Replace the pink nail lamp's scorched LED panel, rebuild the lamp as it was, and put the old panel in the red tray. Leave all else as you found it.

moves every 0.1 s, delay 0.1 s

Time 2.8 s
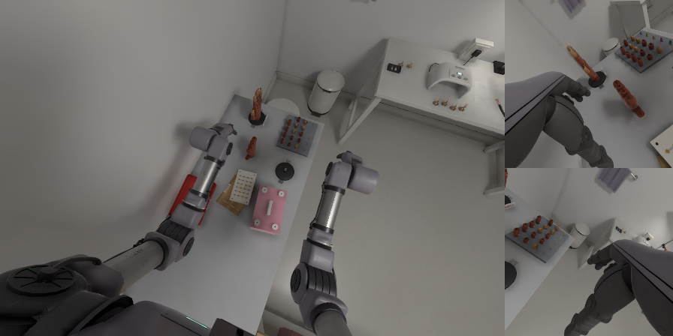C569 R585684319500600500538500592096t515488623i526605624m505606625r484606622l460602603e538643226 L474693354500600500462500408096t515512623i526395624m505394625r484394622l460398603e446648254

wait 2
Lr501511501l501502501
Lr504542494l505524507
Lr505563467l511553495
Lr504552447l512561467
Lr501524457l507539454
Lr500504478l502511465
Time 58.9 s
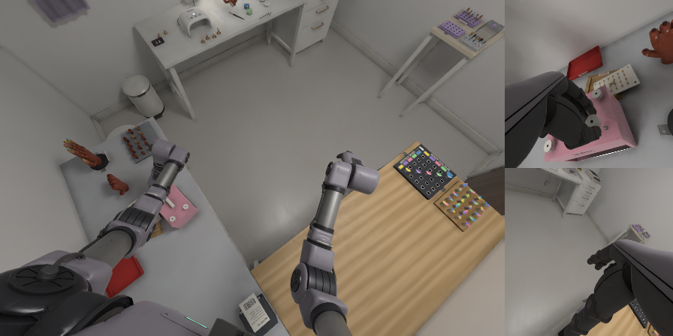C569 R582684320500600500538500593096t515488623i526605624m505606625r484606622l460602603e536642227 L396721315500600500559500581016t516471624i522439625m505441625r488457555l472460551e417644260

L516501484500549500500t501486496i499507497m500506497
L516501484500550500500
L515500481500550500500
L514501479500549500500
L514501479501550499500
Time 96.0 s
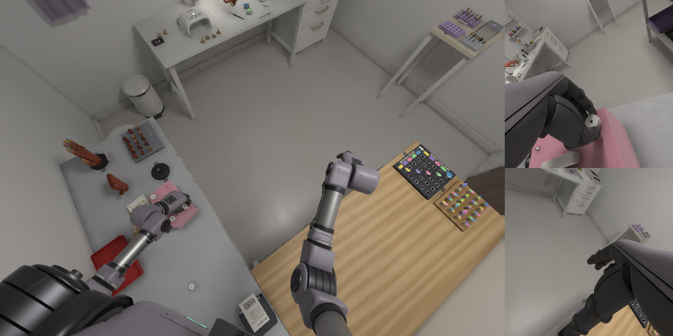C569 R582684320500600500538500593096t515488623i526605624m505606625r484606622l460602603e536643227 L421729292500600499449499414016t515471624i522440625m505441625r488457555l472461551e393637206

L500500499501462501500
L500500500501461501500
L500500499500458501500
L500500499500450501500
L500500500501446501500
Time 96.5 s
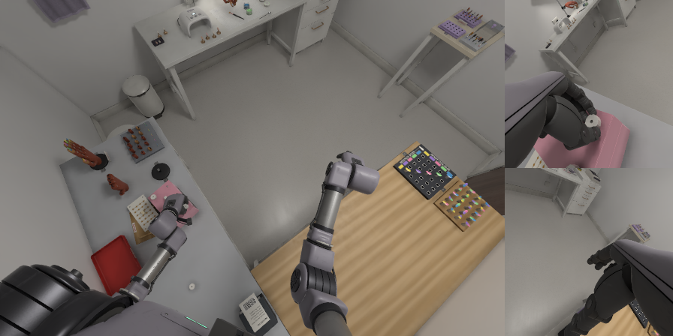C569 R582684320500600500538500593096t515488623i526605624m505606625r484606622l460602603e536643227 L421729292500600499519499402016t515471624i522440625m505441625r488457555l472461551e409642199

L500500500501445501500
L500500500500444501500
L500500500499445501500
L500500500499445500500
L500500499499444500500
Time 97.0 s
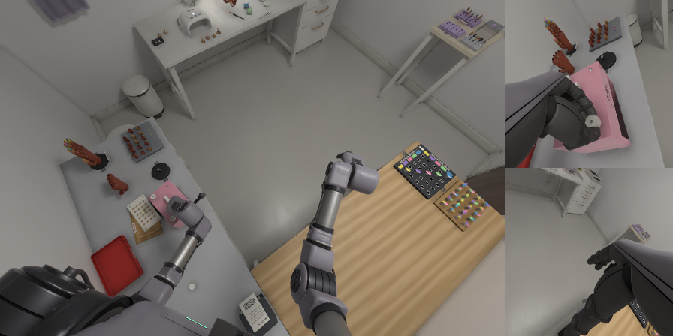C569 R582684320500600500538500593096t515488623i526605624m505606625r484606622l460602603e536643227 L421729292500600500593500463016t514472624i522440625m505441625r488457555l472461551e428649209

L500500499499444501500
L500500500499446501500
L500500500499451500500
L500500500499458500500
L500500500499473500500
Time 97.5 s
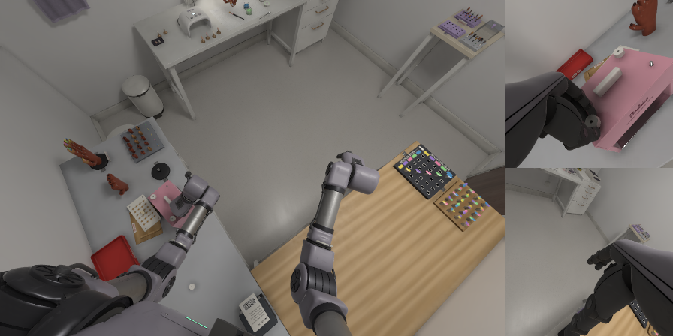C569 R582684320500600500538500593096t515488623i526605624m505606625r484606622l460602603e536643227 L421729292500600501582500558016t514472624i522440625m505441625r488457555l472461551e432652231

L500499500499488500500
hold
L500500501t503487496l500499500
hold
Lm500505498
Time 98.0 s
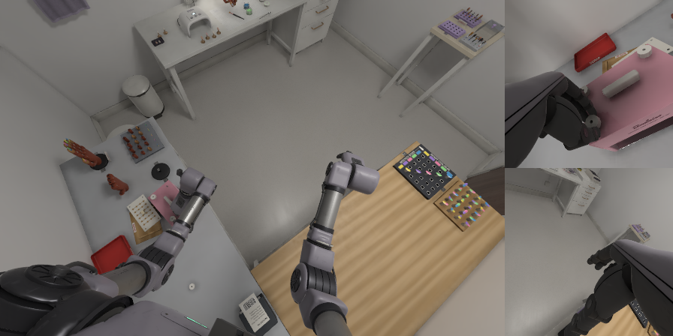C569 R582684320500600500538500593096t515488623i526605624m505606625r484606622l460602603e536642227 L421729292499600500565500576016t514472624i522440625m505441625r488457555l472460551e430652236

Lt501494499i500504499m500502499
Lt499500500i500499500m500499500l500501500
Lt500501500
hold
Lt500501500i500499500m500499500
Lt500502500i500499500m500498500
L500500500500509500500t500505500i501494500m500494500r500500501l500500501
L500500500500522500500t501506500i501492499m500489499r500501505l500501504
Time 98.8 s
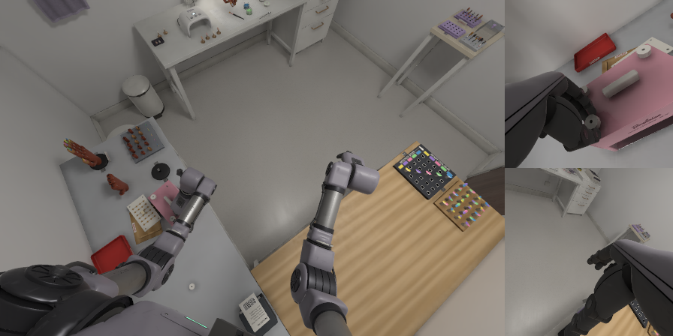C569 R582684320500600500538500593096t515488623i526605624m505606625r484606622l460602603e536642227 L421729292499600500566500575022t514474624i522437626m505438625r488457555l472461551e430652236

L500501499500535500500t501503501i501493500r500501506l500501504
L500501499500545500500t501500500m500495500r500501505l500501505
L500500500500551500500t500498500m500500501r500501505l500501505
L501500500500553500500r500501504
L501500500501552500500m500501500r500501504
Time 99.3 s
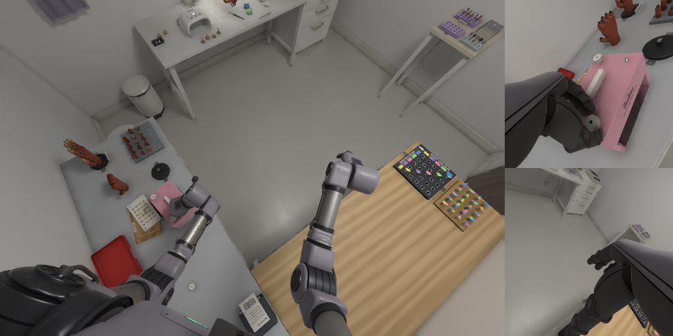C569 R582684320500600500538500593096t515488623i526605624m505606625r484606622l460602603e536642227 L421729292500600500600500509033t515477624i523429626m505429625r489459563l473462558e432652222

L500500500501552500500l500500501
L500500499501553500500
L500499500501553500500
L501499500501552499500
L501500500500551499500
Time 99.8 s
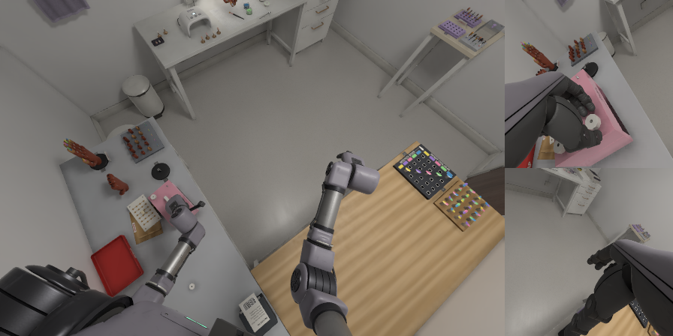C569 R582684320500600500538500593096t515488623i526605624m505606625r484606622l460602603e536642227 L421729292499600499565500424032t515477624i523429626m505430625r489460566l473462559e422647203

L500500499500550499500
L500499499501545499500
L500499500501540499500
L500500500500538499500
L500499500500538499500
